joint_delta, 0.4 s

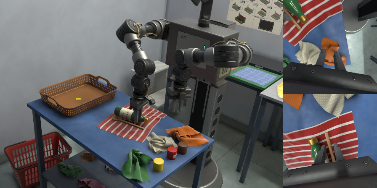R joints 103 -5 -125 84 -56 17 -104, 532 -13 62, 1 0 -100, 97 24 0, 26. L joints 108 19 -109 128 -69 5 78, 400 131 132, 0 0 -100, -86 51 0, 26. Torso joints 706. Base. Camera 1591 918 947, -67 -58 -47, -68 73 7

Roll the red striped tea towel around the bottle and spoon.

R496522519481472509595500 B500500500
